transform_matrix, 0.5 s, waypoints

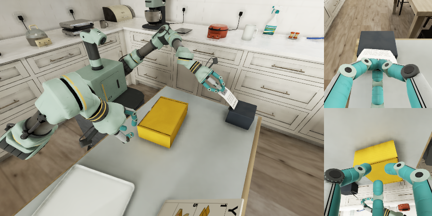R 476 -317 180, 10 49 -86, -67 67 30, 26, tips 0 -21 147, 18 10 146, -18 11 146. L 720 113 156, 88 -11 -47, 13 -89 44, 0, tips 0 7 146, 6 -2 146, -6 -5 146. Base. Camera 726 -570 555, -34 69 -64, 90 44 -1
right matrix: -0.733 -0.673 0.102 0.476 -0.551 0.675 0.492 -0.317 -0.400 0.304 -0.865 0.180; gripper: 0.026; thumb: 0.000 -0.021 0.147; index: 0.018 0.010 0.146; middle: -0.018 0.011 0.146
left matrix: 0.464 0.129 0.877 0.720 0.447 -0.888 -0.106 0.113 0.765 0.441 -0.469 0.156; gripper: 0.000; thumb: 0.000 0.007 0.146; index: 0.006 -0.002 0.146; middle: -0.006 -0.005 0.146
base: 0.000 0.000 0.000

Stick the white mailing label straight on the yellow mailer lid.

right matrix: -0.201 -0.965 0.166 0.500 -0.792 0.260 0.553 -0.304 -0.577 -0.020 -0.816 0.181
left matrix: 0.464 0.171 0.869 0.641 0.460 -0.885 -0.071 0.049 0.757 0.433 -0.489 0.188; thumb: 0.000 -0.004 0.141; index: -0.007 0.004 0.137; middle: 0.007 0.004 0.138
